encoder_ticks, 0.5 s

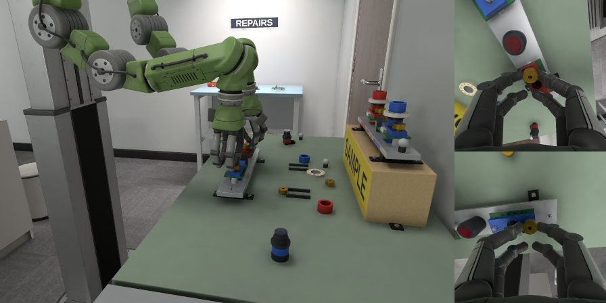R joints 2 -9 50 60 131 133 -136, 485 -215 83, -6 1 -100, -9 -100 0, 19, tips 18 -17 146, 18 17 146, -18 10 144, -18 -11 144. L joints -32 16 23 62 128 127 137, 512 -32 84, 6 11 -99, -88 47 0, 19, tips 19 17 146, 18 -18 146, -18 -12 144, -18 12 144. Torso joints 813. Base. Camera 647 -929 366, -21 92 -33, 98 21 -2
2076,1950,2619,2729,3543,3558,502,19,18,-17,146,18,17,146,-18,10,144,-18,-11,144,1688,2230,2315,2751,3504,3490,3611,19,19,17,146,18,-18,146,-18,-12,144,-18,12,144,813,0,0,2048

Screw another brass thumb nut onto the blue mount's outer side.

2093,2018,2488,2824,3586,3595,1218,4,18,-12,144,18,8,144,-18,10,143,-18,-11,144,1697,2162,2417,2712,3617,3372,2944,4,19,12,145,18,-11,144,-18,-11,145,-18,12,144,812,0,0,2048
